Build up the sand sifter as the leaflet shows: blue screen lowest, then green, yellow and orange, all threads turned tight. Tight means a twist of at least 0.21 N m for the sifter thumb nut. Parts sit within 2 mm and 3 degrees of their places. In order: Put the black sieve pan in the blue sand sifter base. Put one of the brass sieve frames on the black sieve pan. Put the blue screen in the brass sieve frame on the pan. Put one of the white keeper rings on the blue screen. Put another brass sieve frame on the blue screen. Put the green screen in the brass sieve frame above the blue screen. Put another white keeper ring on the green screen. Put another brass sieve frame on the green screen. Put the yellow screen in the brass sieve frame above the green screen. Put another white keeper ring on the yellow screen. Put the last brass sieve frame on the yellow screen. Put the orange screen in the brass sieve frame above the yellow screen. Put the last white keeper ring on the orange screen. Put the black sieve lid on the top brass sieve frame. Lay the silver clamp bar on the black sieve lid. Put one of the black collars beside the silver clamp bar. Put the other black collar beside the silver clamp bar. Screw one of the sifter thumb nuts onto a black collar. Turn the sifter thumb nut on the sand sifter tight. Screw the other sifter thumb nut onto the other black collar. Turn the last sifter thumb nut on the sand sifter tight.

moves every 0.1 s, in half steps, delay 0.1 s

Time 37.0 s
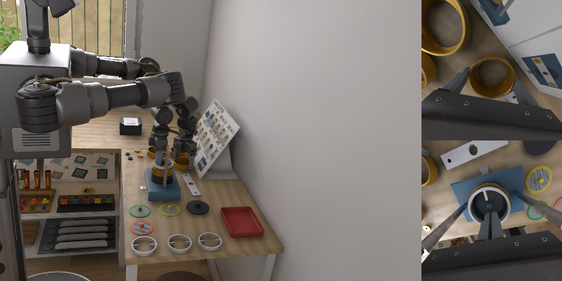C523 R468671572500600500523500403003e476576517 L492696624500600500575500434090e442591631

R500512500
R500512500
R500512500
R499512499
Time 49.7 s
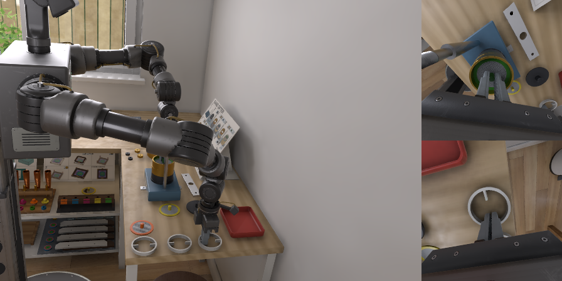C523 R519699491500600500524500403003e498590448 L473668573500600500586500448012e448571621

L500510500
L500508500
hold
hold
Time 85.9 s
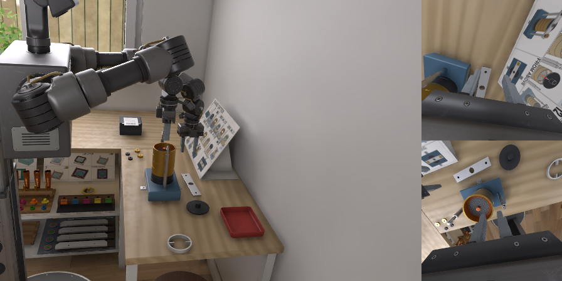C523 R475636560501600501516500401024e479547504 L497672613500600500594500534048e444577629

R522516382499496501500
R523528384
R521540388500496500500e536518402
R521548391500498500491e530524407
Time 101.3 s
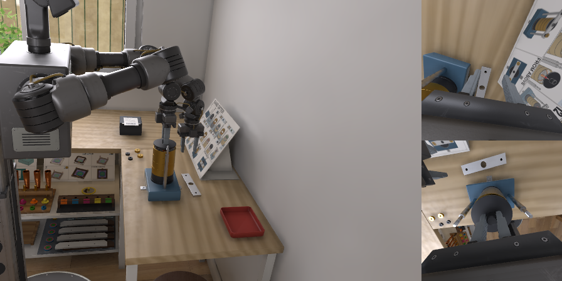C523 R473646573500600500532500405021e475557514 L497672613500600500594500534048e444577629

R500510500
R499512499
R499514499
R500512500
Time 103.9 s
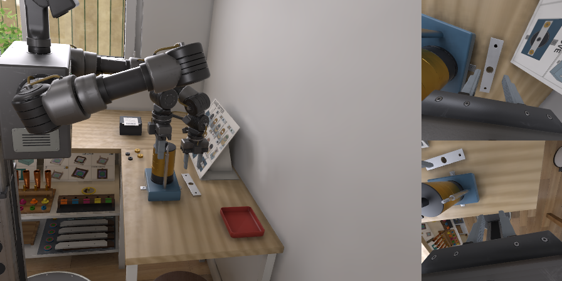C523 R472641526500600500532500405032e491547474 L503682588499600501594500534048e453586610

R498542398e516526419 L503520492
R499540408e512528423
R497532430 L500502500
R497522454
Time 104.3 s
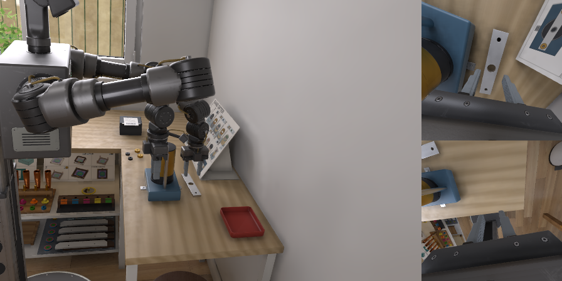C523 R471648508500600500532500405032e495553457 L504687585500600500594500534048e453590606

R499510477
R499504490
hold
hold
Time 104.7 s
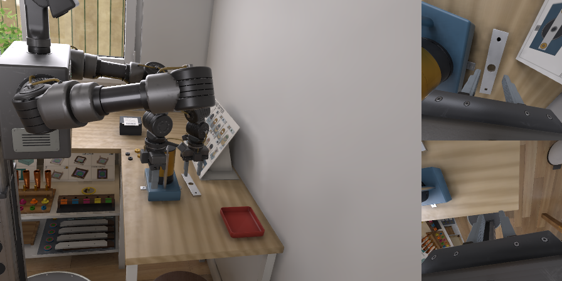C523 R471652499500600500532500405032e495555451 L504687585500600500594500534048e453590607

hold
L499518499
L499538499
L497552500
L499552499
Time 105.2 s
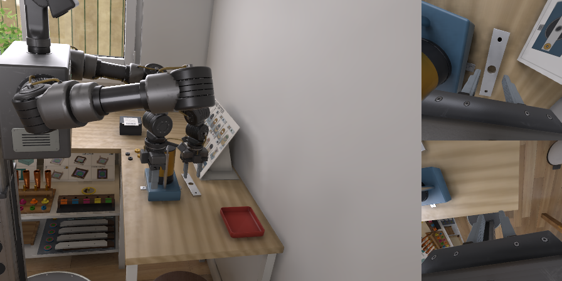C523 R471652499500600500532500405032e495555451 L503690584500600500594500534048e453593606

L499542499
L499526499500502500477
L500512500
R499500501 L500506500
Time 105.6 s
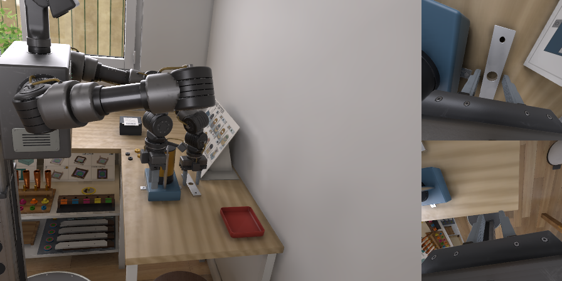C523 R471652499500600500532500405032e495555451 L503699584500600500594500533048e453599603

hold
hold
hold
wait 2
L499484501
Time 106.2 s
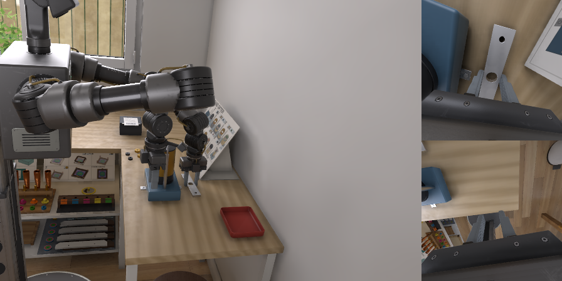C523 R471652499500600500532500405032e495555451 L503699584500600500594500533035e453599602

L499462501
L500428500e503440524
L496402498
L492386497500502500500
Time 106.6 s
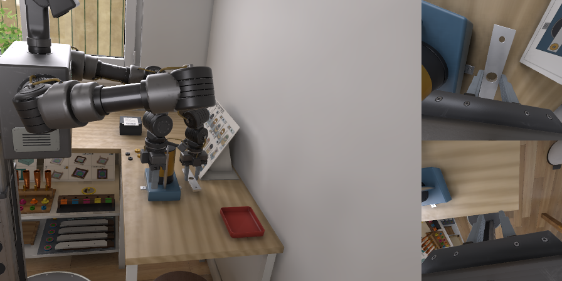C523 R471652499500600500532500405032e495555451 L503690584500600500594500533035e453594605

L486382493500504500500
R500500500 L482382492
L476382491499504501500e487406522
L471384488500506503500e483402517
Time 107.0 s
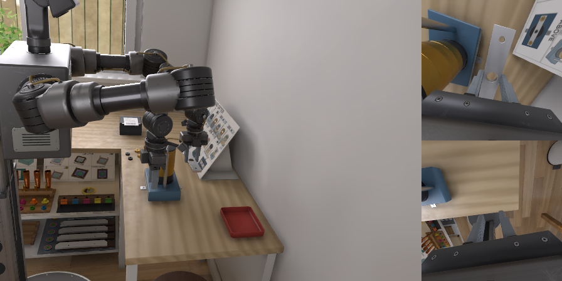C523 R471652499500600500532500405032e495555451 L501670583501600500595499531035e452577612

L464386486501506501500e478398514
L454392482500506500500e474400513
L445398480e468406515
L428414476499504501500e464414516
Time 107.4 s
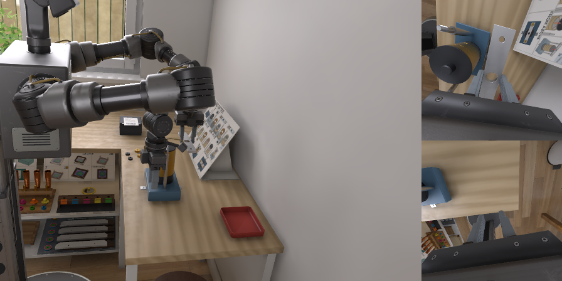C523 R471653499500600500532500405032e495555451 L493645580501600500596499527035e448557616

L415434471500504503500e465430518
L414472472e476464518
L424508474e489496518
L450528483
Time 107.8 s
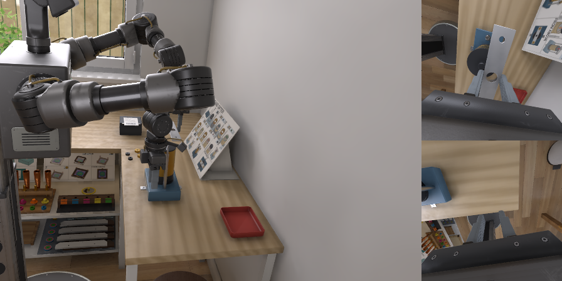C523 R471652499500600500532500405032e495555451 L477635575501600501597499525035e441544619

L476528491
L495518497
hold
hold
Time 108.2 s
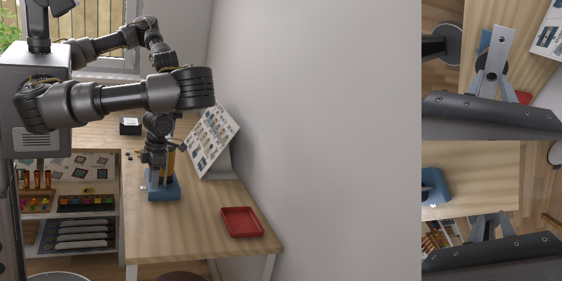C523 R471653499500600500532500405032e495555451 L473639573500600500597500525035e442547621

hold
L500500500500502500500
L500500500500504500500
L499504499500504500500
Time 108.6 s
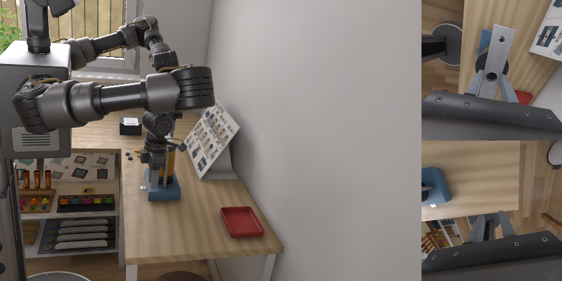C523 R471652499500600500532500405032e495555451 L473640573500600500597500525035e442547621

L499506499
L499510499
L500512500
L500512500
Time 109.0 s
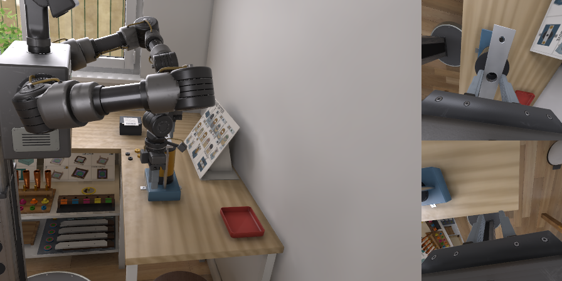C523 R471652499500600500532500405032e495555451 L472641573500600500597500523035e442548620

L500510500
L500510500
L499510501
L499512501
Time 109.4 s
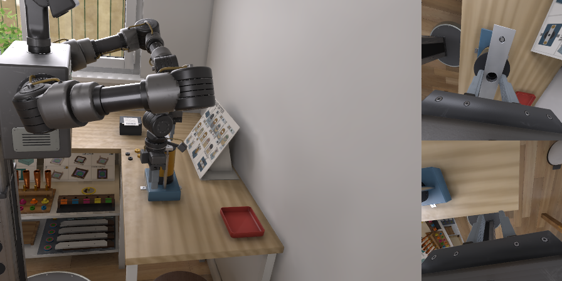C523 R471653499500600500532500405032e495555451 L473644573500600500597500523035e443550620

L500512500
L500512500
L500510500
L499510499
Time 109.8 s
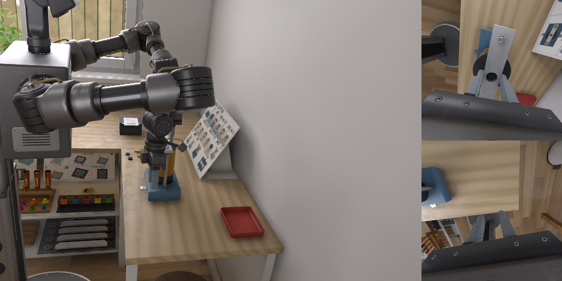C523 R471653499500600500532500405032e495555451 L473646573500600500597500523035e444552621

L499510499
L500512500
L500510500
L500508500
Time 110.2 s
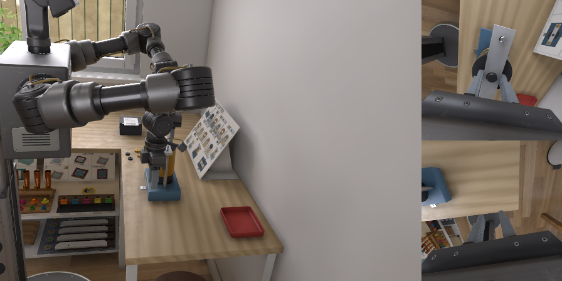C523 R471653499500600500532500405032e495555451 L473649573500600500597500523035e444553620

L500504500
hold
hold
L499500501500500500510
hold
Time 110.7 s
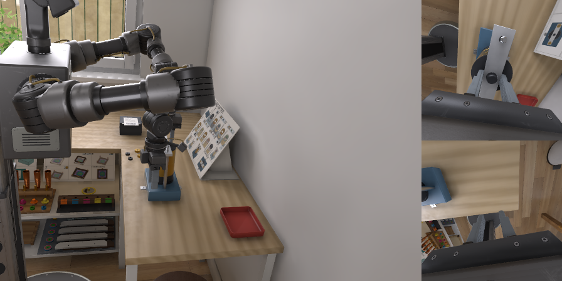C523 R471653499500600500532500405032e495555451 L473650573500600500597500523035e445554621

hold
hold
L499492499
L499476499
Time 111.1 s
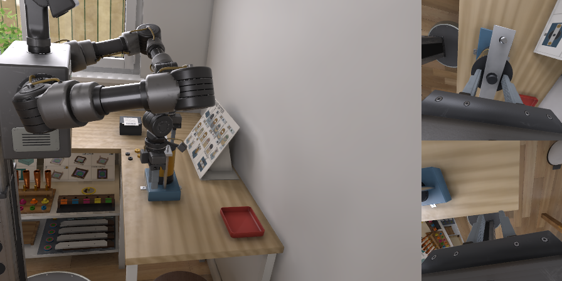C523 R471653499500600500532500405032e495555451 L472650573500600500597500523045e444554621

L493458507
L475440522e469452525
L453438544e450448549
L434454564500498500500e439462570
